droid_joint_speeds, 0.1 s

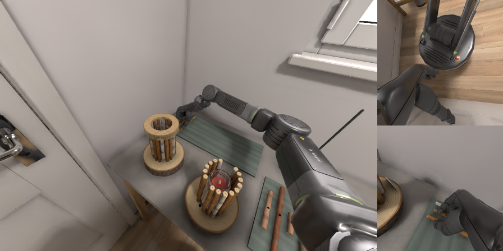R joints 88 45 -78 65 109 -59 -17, 635 -240 825, -18 27 -95, 83 56 0, 6, tips 15 32 124, 16 62 126, 6 44 74, -10 40 66, -22 39 60. L joints 12 62 -43 138 51 -85 -54, 220 262 639, 16 45 -88, 38 79 48, 96, tips 15 12 123, 21 -106 124, 4 -106 125, -13 -107 122, -28 -104 102. Torso joints 180. Base. Head -24 32. Camera 159 -37 1270, 67 -35 -65, -40 -91 7

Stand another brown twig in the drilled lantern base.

[-0.10, 0.00, 0.00, 0.04, -0.03, 0.09, 0.00, 0.94, 0.000, 0.000, 0.000, 0.000, 0.000, 0.000, 0.000, 0.000, 0.000, 0.000, 0.000, 0.000, 0.000, 0.000, 0.000, 0.00, 0.00, 0.00, 0.00, 0.00, 0.00, 0.00, 0.00, 0.000, 0.000, 0.000, 0.000, 0.000, 0.000, 0.000, 0.000, 0.000, 0.000, 0.000, 0.000, 0.000, 0.000, 0.000, 0.000, 0.000, 0.000, 0.00, 0.00, 0.00]
